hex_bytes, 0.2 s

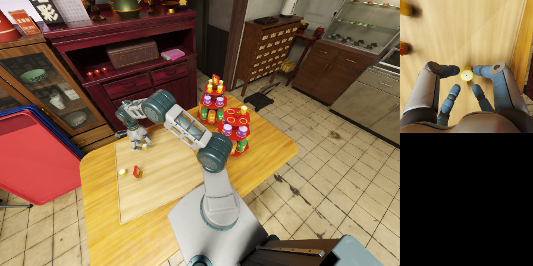R -365 726 500, 0 100 0, 37 0 93, 47, tips 0 -33 157, 33 0 157, 0 33 158, -33 0 158. Base. Camera 1545, 0 78 63, 100 0 0

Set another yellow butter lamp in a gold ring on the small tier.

8077FB807800800800B49800800800800800800800800800800800800800800800
